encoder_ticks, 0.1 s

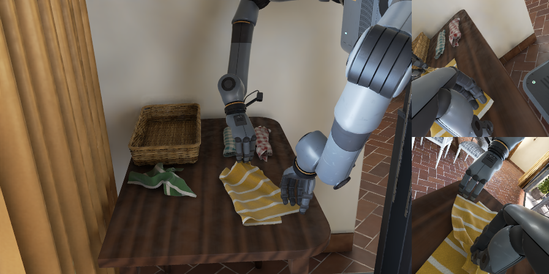R joints 78 50 -127 98 -12 17 69, 400 -55 87, -5 0 -100, -13 99 1, 0, tips 16 35 123, 23 44 122, 6 48 125, -13 47 121. L joints 58 65 -126 115 -27 -11 66, 285 128 33, 6 8 -99, -9 99 8, 29, tips 16 -24 123, 26 -69 125, 6 -69 125, -15 -70 121. Torso joints 763. Base. Camera 538 1063 648, -1 -92 -40, -100 3 -4
2939,2611,601,3168,1911,2246,2832,0,16,35,123,23,44,122,6,48,125,-13,47,121,2704,2788,618,3357,1741,1928,2798,29,16,-24,123,26,-69,125,6,-69,125,-15,-70,121,763,0,0,2048

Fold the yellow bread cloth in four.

2939,2611,602,3167,1911,2246,2831,0,19,52,116,22,36,119,6,41,122,-13,48,121,2679,2763,668,3334,1764,1988,2811,29,17,-24,123,26,-69,125,6,-69,125,-15,-69,121,763,0,0,2048
